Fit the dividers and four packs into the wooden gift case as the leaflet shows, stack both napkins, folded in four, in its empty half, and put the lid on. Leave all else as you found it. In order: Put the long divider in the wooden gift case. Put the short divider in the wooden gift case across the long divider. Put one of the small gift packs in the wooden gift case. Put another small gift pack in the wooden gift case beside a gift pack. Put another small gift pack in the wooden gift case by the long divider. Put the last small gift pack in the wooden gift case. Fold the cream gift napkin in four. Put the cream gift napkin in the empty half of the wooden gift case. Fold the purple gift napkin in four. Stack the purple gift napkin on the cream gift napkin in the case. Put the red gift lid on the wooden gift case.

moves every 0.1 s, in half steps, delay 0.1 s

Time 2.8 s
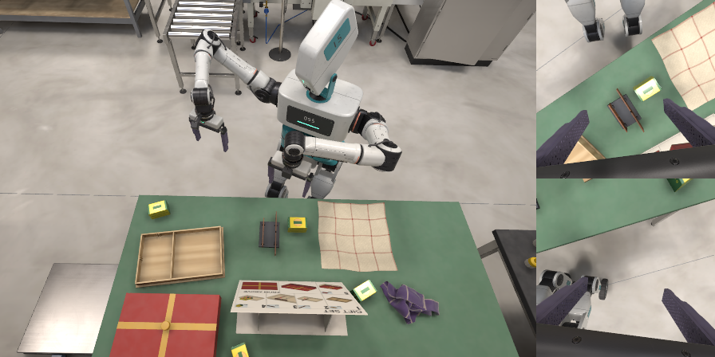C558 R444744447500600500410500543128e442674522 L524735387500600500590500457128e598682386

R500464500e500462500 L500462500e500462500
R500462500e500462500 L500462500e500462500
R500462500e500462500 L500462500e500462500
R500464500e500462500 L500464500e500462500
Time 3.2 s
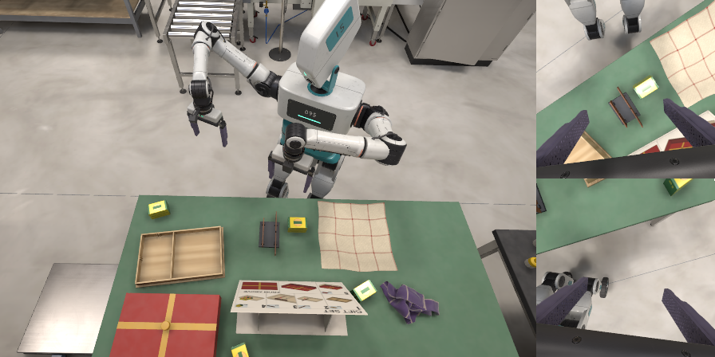C558 R444736447500600500410500543128e442665522 L524727387500600500590500457128e598673386

R500470500e498464500 L500470500e500466498
R500482500e496472500 L500482500e502474496
R500494500
hold
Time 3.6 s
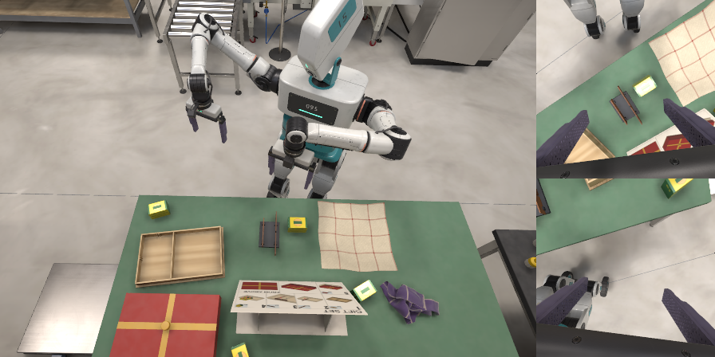C558 R444730447500600500410500543128e442657522 L524721387500600500590500457128e598666385

hold
hold
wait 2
R500500500498502498500
R504500498496506496500
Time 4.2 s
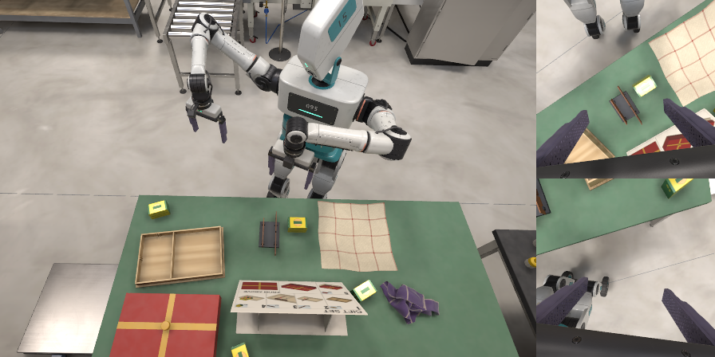C558 R444730447500600500410500543128e442657522 L524721387500600500590500457128e598666385

R510502494494510492500
R514504492492516488500e500506512
R518504488490522484500e500508518
R522504484486526480500e498514522
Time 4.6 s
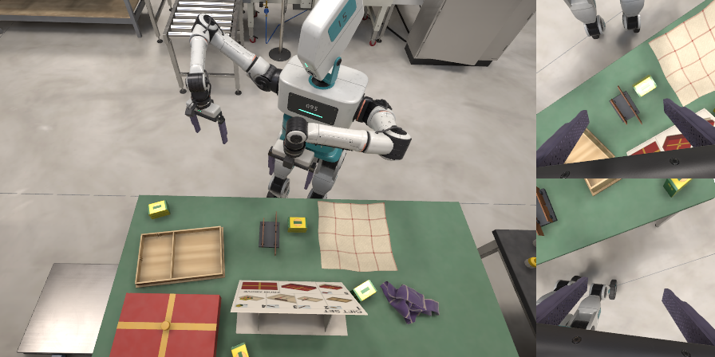C558 R446731446506600496414508550128e441659524 L524721387500600500590500457128e598666385

R526502479485532474500e495520526
R531500473483538468500e493526528
R535494467481542462500e491534530
R537488461481544456500e491538532
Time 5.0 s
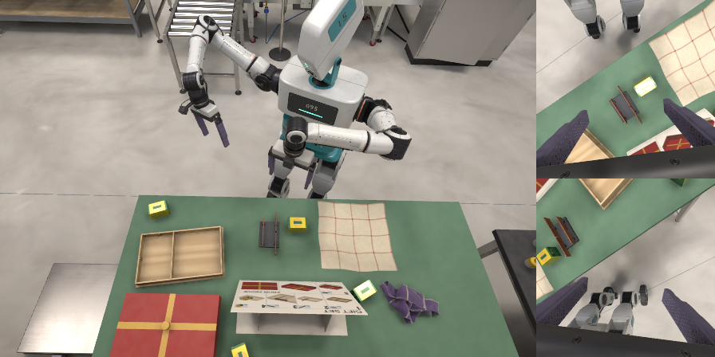C558 R452731441523595481432530567128e440663529 L524721387500600500590500457128e598666385

R537480455483548450500e491542530
R535472449483552444500e489550526
R535464443485554436500e489552526
R531454439487554430500e488558520
